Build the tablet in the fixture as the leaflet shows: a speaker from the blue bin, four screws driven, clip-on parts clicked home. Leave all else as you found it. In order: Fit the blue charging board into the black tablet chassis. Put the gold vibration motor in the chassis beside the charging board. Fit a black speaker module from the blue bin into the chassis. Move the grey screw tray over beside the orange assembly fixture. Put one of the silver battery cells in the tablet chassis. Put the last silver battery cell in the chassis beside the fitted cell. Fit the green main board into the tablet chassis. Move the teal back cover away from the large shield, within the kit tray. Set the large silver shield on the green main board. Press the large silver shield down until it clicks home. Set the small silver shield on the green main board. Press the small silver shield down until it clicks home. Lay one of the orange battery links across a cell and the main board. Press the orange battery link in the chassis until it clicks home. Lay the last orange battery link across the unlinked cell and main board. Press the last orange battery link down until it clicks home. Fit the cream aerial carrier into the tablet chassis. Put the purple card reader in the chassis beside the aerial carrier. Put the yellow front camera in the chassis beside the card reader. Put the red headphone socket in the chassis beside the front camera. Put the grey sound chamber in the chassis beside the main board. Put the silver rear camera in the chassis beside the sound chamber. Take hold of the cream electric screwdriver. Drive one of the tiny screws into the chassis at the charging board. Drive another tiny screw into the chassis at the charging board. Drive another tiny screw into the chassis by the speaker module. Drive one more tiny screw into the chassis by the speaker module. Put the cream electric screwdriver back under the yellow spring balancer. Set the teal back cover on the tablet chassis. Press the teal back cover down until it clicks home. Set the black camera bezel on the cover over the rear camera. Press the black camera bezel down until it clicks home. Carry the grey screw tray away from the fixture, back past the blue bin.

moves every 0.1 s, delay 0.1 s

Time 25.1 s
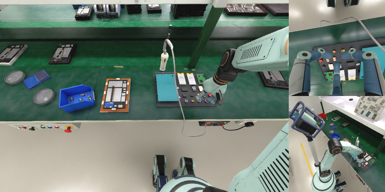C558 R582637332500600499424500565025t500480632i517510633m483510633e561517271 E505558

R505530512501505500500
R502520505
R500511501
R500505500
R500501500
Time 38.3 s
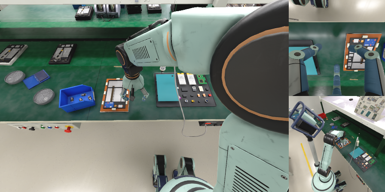C558 R491627333500600500414500551072t500449647i535520647m465520647e534519273 E505558

Rt500512500i489494500m511494500
Rt500512500i489494500m511494500 B500501500
Rt500512500i495497500m505497500 B500504501
Rt500513500i495497500m505497500 B500507501
Rt500513500 B501511502
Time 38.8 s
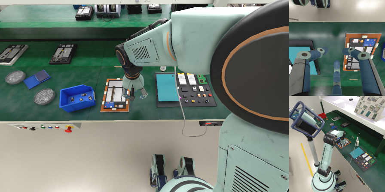C558 R490627334500600500414500551039t500468647i522512647m479512647e534519273 E505558

Rt500504498i492495497m508496497 B501515502
Rt500513494i480489490m519489490 B501519503
Rt500502500i501500500m499500500 B500522504
Ri506504503 B501525504
Rm490506505 B501527504
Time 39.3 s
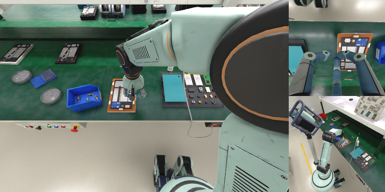C558 R491627334500600500414500551015t500481645i511506644m489506643e535519273 E505558

Rt500499501 B501530505
B501532506
B501534506
B501536506
B501538506
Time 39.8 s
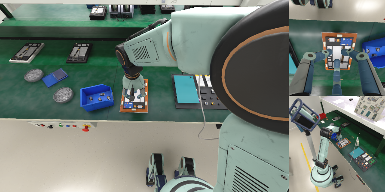C558 R490627334500600500414500551027t500478647i518511647m482511647e535519273 E505558

B502538506
B502538506
B501538506
B501538506
B501538506
